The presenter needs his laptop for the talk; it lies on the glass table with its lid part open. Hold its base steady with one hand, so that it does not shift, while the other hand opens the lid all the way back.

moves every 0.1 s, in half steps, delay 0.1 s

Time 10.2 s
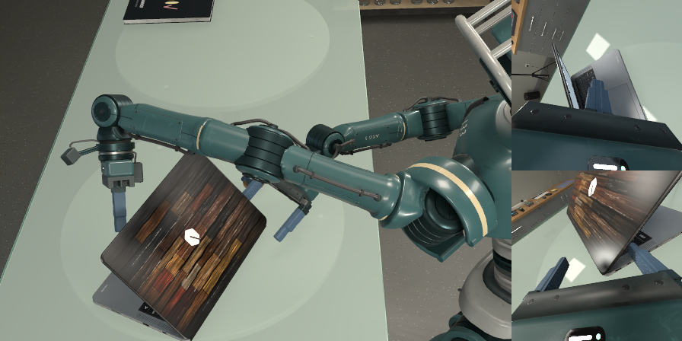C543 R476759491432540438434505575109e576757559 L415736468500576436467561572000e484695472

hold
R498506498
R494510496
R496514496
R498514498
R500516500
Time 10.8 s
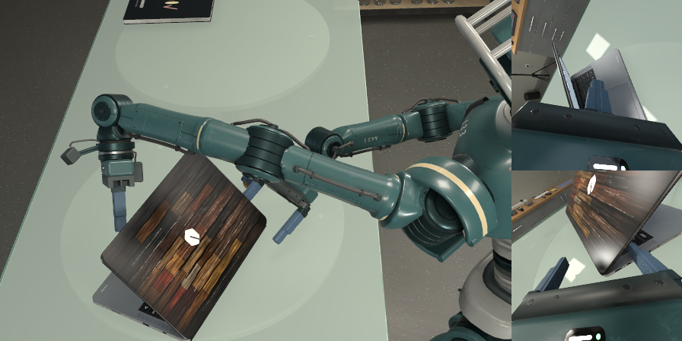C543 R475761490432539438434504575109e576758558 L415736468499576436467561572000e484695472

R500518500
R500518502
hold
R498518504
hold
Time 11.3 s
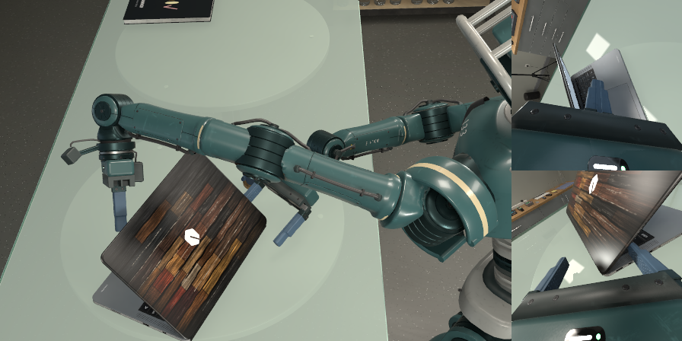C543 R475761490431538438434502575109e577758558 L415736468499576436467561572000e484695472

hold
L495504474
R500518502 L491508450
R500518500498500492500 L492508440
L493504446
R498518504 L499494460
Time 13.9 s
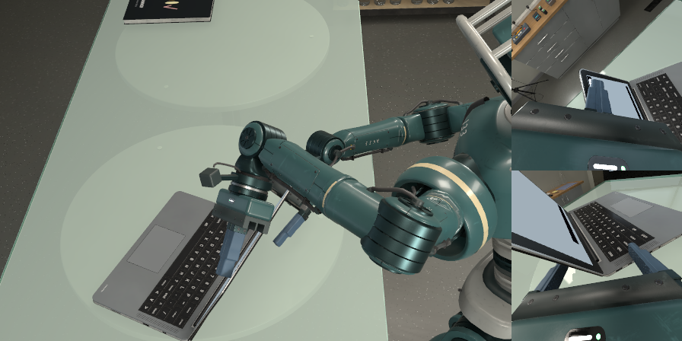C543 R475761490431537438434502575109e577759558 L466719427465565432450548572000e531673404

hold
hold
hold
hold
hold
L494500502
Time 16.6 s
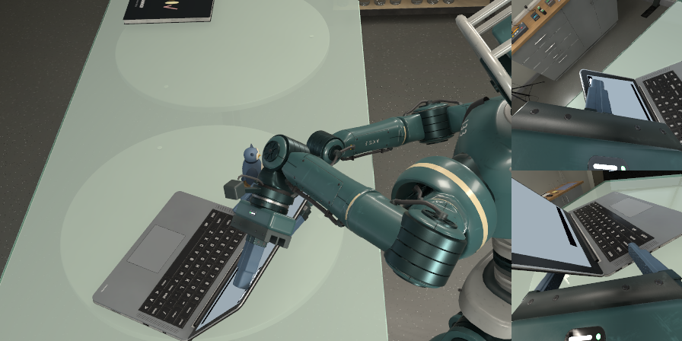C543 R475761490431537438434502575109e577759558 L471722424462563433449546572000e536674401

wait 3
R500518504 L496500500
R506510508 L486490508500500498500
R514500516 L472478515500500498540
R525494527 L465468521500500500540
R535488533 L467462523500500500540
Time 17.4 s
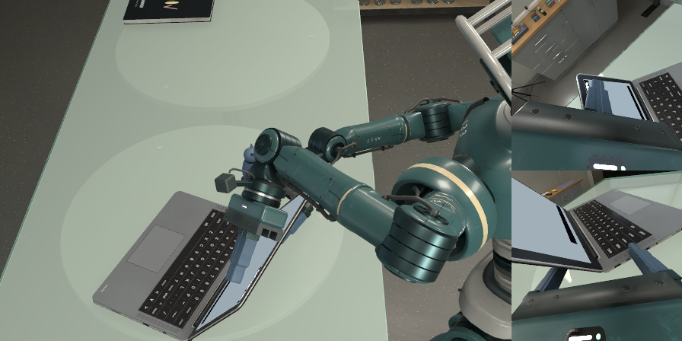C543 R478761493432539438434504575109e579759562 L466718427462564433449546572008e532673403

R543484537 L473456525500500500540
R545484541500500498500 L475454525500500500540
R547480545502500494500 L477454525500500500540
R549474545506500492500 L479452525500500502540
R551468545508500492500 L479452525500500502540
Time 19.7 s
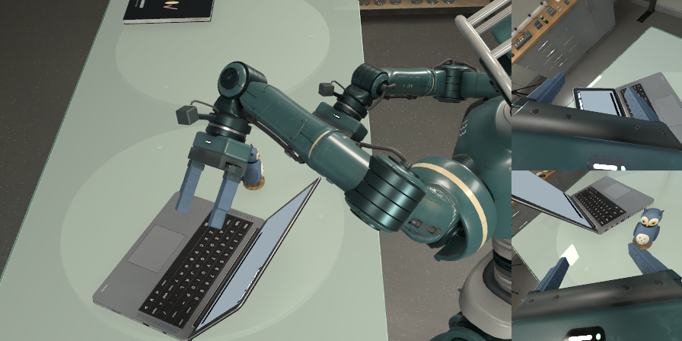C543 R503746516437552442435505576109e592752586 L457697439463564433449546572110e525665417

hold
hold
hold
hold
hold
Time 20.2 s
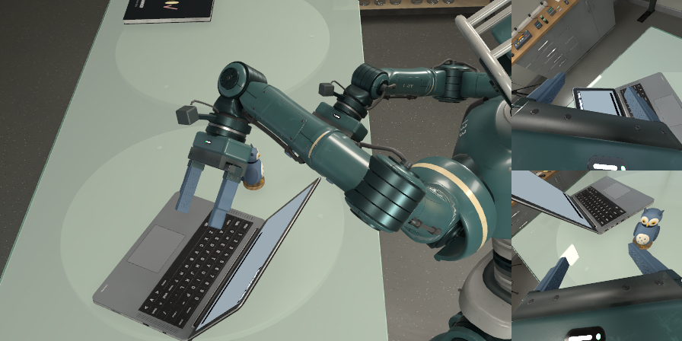C543 R503746516437552442435505576109e592752586 L457697439463564433449546572110e525665417

done
